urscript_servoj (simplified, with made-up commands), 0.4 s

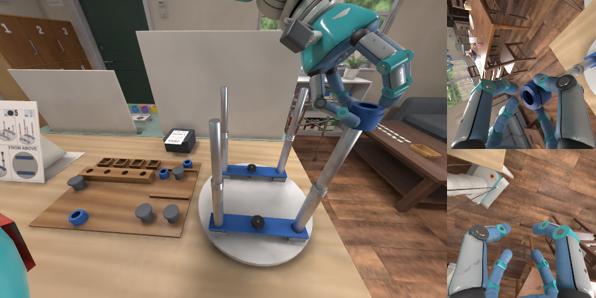R joints 40 105 -23 129 -68 93 -46, 297 -400 1236, 0 0 -100, 1 -100 0, 47, tips 0 -30 123, 29 0 123, 0 30 123, -30 0 123. L joints 86 43 -87 96 139 -42 -19, 409 -19 1157, -24 -74 -63, -54 64 -54, 33, tips 0 32 123, 15 0 118, 0 -15 118, -33 0 123. Torso joints 613. Base. Head 32 36. Camera 150 46 1223, 69 43 -59, 53 -85 0
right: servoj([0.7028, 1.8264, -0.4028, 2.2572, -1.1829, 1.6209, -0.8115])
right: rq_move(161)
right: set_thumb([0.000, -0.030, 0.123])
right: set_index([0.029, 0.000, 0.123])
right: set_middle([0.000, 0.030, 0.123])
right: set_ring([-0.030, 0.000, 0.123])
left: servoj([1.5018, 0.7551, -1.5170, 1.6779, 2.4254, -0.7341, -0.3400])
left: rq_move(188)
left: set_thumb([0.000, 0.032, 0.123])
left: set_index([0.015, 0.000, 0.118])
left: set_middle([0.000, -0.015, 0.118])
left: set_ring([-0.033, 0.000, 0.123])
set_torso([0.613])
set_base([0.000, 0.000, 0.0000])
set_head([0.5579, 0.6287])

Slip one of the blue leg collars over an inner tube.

right: servoj([0.7021, 1.8274, -0.4029, 2.2571, -1.1826, 1.6199, -0.8124])
right: set_middle([0.000, 0.029, 0.123])
left: servoj([1.4817, 0.7450, -1.5211, 1.6707, 2.4129, -0.7255, -0.3497])
left: rq_move(218)
left: set_thumb([0.000, 0.021, 0.120])
left: set_middle([0.000, -0.014, 0.118])
left: set_ring([-0.017, -0.003, 0.118])
set_base([0.000, 0.000, -0.0003])
